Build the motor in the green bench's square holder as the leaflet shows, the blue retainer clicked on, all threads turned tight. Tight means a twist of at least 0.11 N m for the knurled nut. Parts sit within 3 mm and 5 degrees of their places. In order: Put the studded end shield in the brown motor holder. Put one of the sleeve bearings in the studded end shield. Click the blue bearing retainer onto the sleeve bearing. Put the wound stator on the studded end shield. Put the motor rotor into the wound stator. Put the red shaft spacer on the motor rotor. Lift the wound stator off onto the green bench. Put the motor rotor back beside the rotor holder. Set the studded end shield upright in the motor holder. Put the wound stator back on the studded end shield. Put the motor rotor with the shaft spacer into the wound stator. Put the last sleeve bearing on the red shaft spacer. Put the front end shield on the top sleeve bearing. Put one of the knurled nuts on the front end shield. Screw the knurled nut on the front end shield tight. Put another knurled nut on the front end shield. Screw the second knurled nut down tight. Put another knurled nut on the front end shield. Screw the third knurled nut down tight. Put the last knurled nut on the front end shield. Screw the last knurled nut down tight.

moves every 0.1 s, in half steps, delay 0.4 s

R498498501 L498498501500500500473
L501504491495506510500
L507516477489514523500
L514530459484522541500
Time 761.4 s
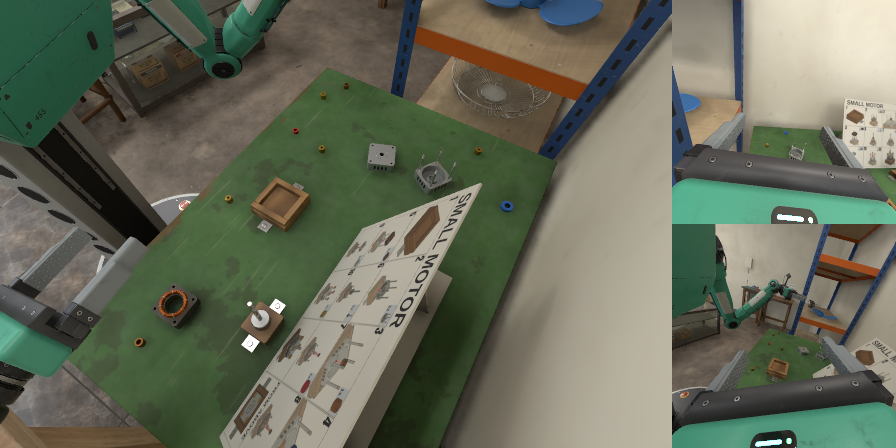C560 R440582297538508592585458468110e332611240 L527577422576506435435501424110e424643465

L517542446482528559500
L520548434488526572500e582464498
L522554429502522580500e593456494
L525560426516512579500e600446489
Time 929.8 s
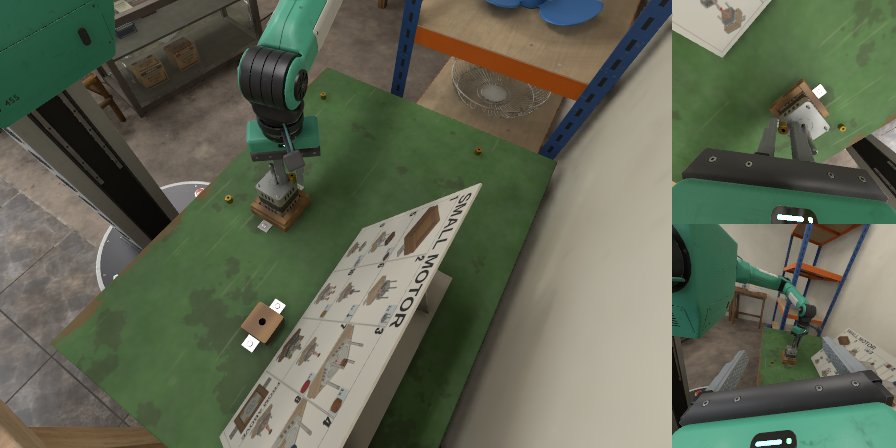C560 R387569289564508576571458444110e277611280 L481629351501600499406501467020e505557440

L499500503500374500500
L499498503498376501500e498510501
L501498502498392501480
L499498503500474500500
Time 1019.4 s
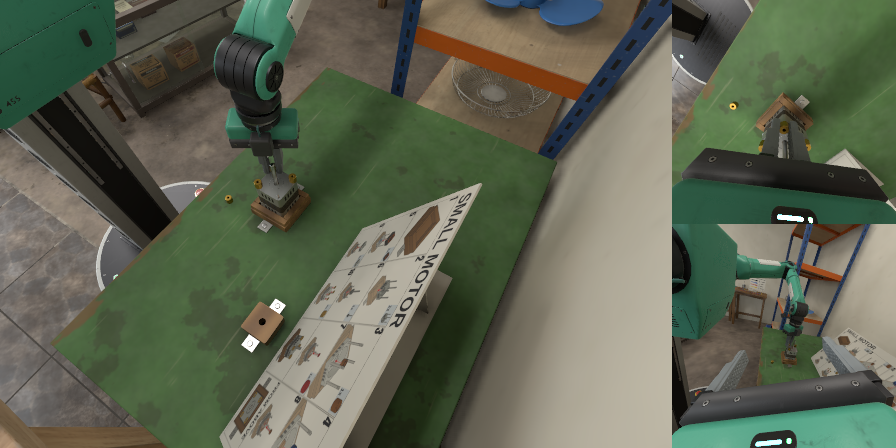C560 R387569289564508576571458444110e277611280 L472630357501600500598499479013e503533434

L501498502499406498507e501500497
L499498503500384500500
L499498503500384500500e499496498
L499500503500384500500
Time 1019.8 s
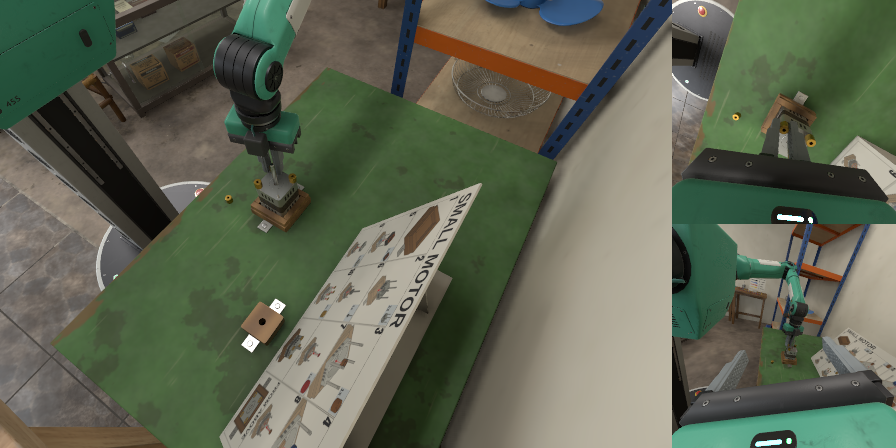C560 R387569289564508576571458444110e277611280 L472630357501600500598499479017e503533434

L499498503500384500500
L499498503500384500500e502504499
L499500503500384500500
L499500503497384499500e500500500
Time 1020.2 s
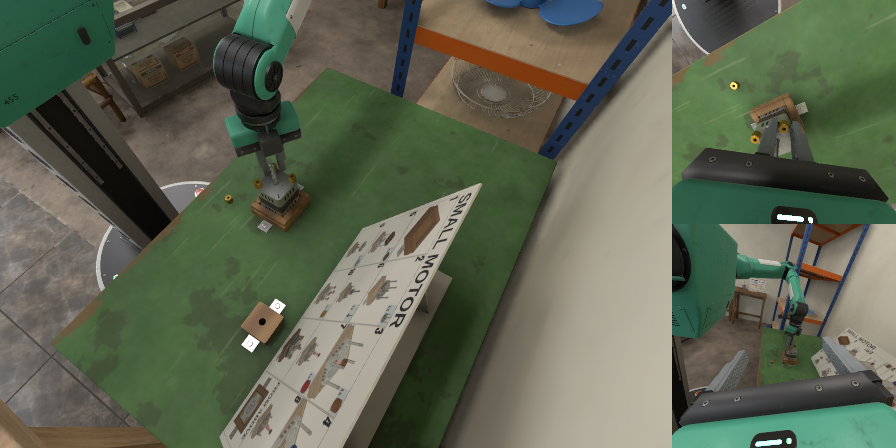C560 R387570289564508576571458444110e277611280 L472630357501600500582499557020e503533434

L499500503497384499500
L499496503500384500500
L499498503500384500500e500498500
L501498502500384500500
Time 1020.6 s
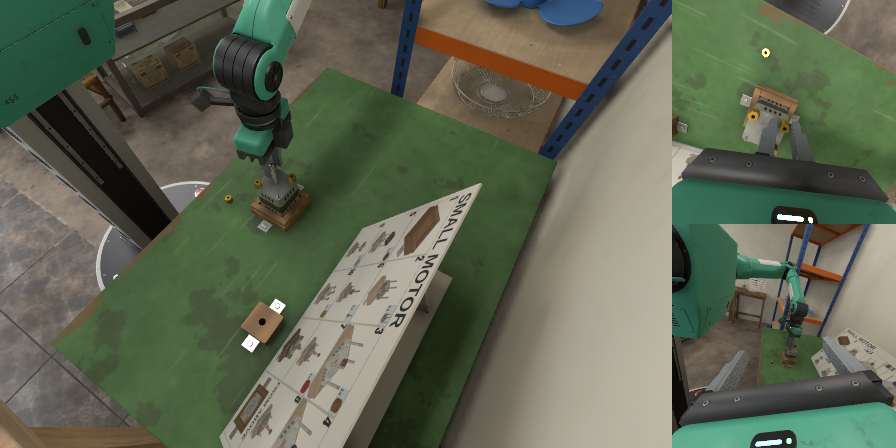C560 R387569289564508576571458444110e277611280 L472630357501600500513499599020e503533434

L499498503500384500500
L499498503500384500500e503504501
L499500503499384498500
L501500502499384498500e500498500
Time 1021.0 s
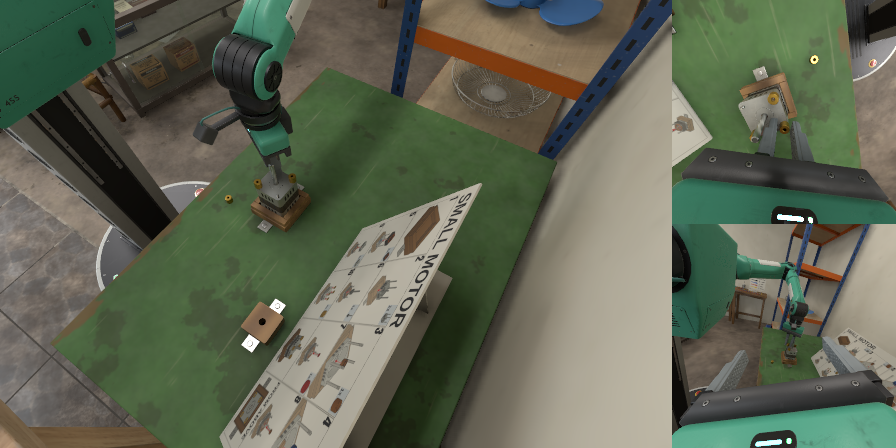C560 R387569289564508576571458444110e277611280 L472630357502600500435501576020e503533434

L499500503498384501500
L499498503498384501500
L499498503500384500500e502502499
L499500503500384500500
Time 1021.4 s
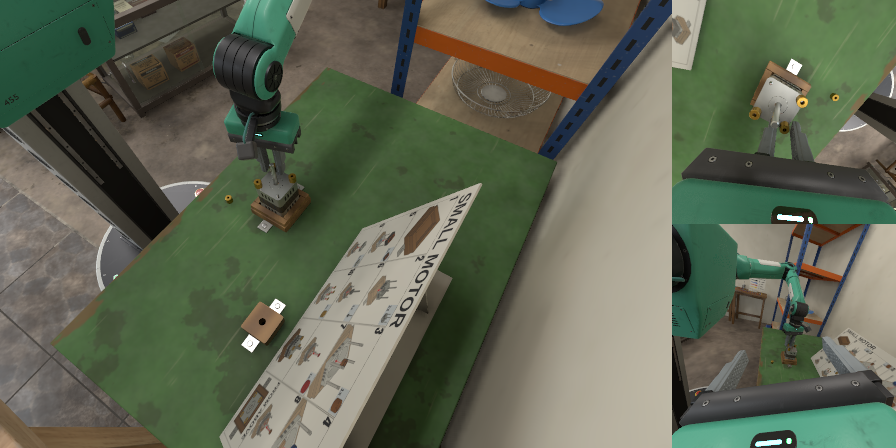C560 R387569289564508576571458444110e277611280 L472630357502600500400502503020e503534434

L499498503500384500500
L499500503500384500500e499502498
L499498503500384500500
L499498503500384500500
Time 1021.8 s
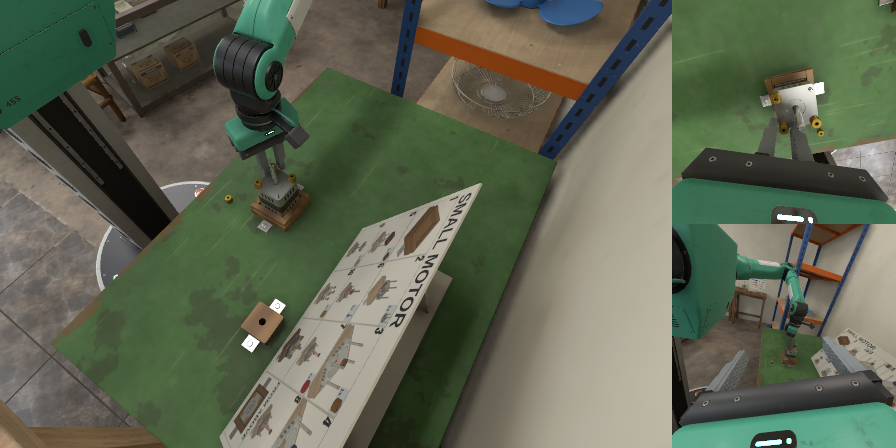C560 R387569289564508576571458444110e277611280 L472630357501600500438500421020e504534435

L499498503500384500500e500500500
L501498502500384500500
L501498502500392500500
L499500503500430500500
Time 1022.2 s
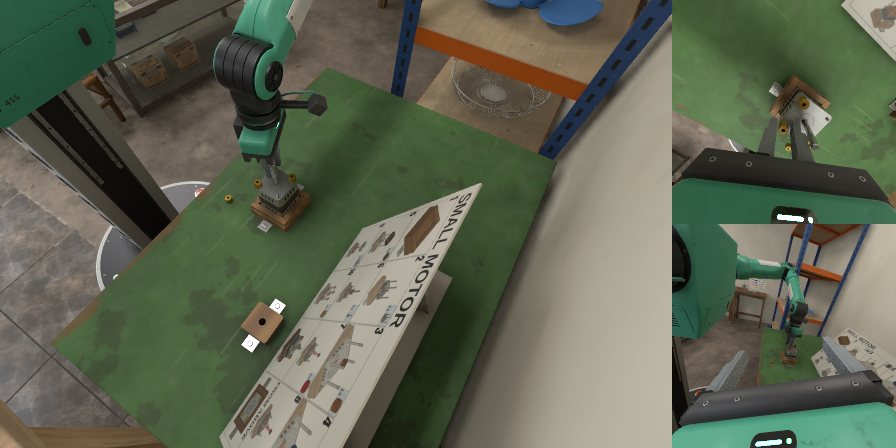C560 R387569289564508576571458444110e277611280 L472630357501600500517499402020e504535436

hold
L499498503500496500500
hold
L499498503500508500480
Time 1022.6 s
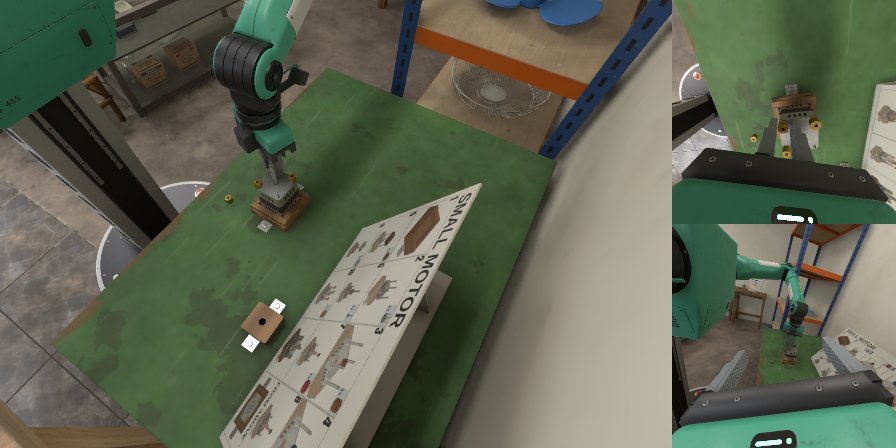C560 R387569289564508576571458444110e277611280 L472630357501600500575499434020e504536436

L499500503500550500500e499496496
L499500503500596500500
L501498502500620500500e499494496
L501498502500624500500
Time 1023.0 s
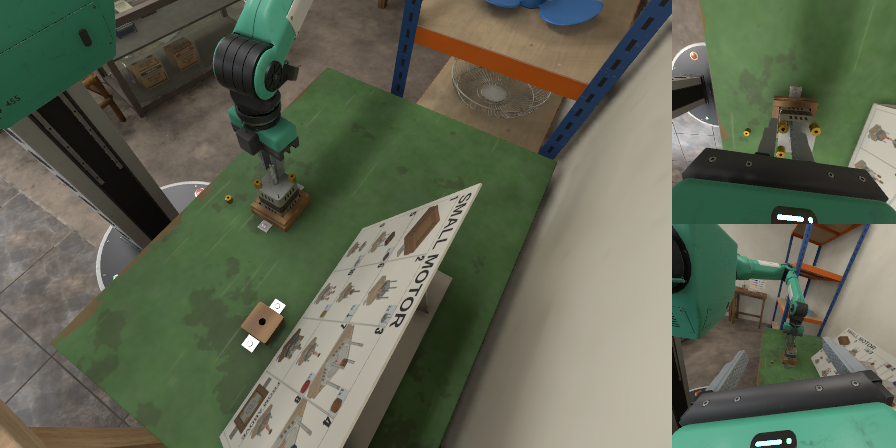C560 R387569289564508576571458444110e277611280 L472630357501600500578499438020e504536436

L501498502500626500500
L501498502500626500500e501498497
L501498502500626500500
L501498502499624498500e499494496
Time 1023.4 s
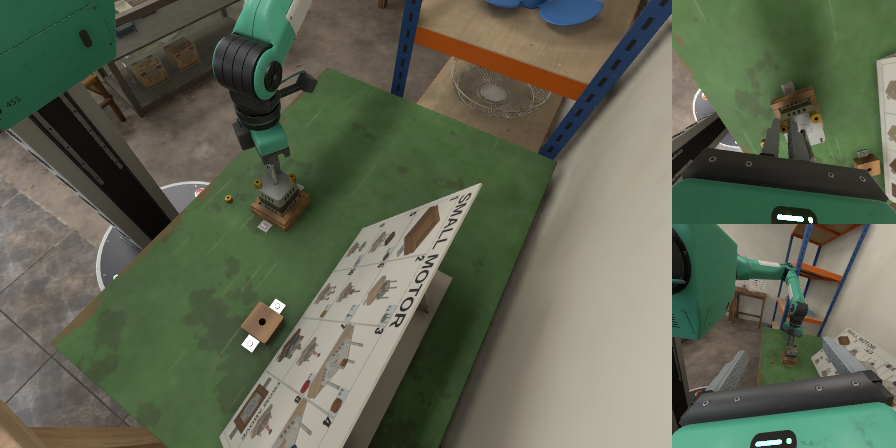C560 R387569289564508576571458444110e277611280 L472630357501600500512500401012e504535435

L501498502497624499500
L500498500500624500500e499496498
L500498500500624500500
L500498500500626500500e499492496
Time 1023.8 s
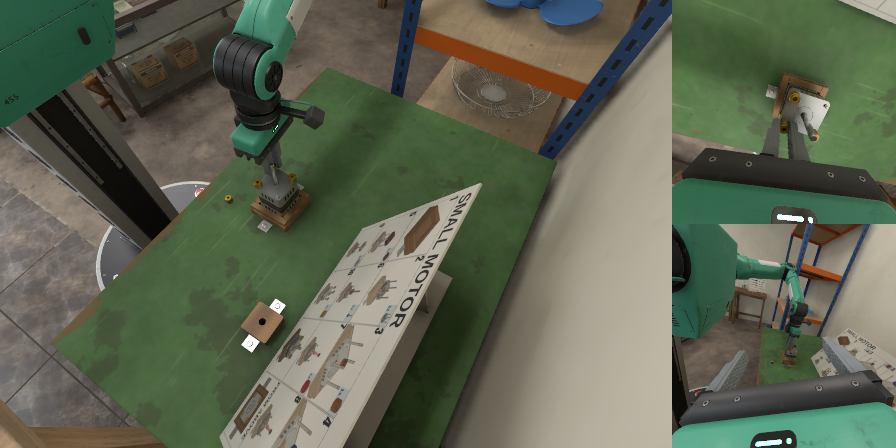C560 R387569289564508576571458444110e277611280 L472630357501600500437501422012e504534435

L501498502498626501500
L501498502500626500500
L500498500500624500500e501498496
L500498500500620500500
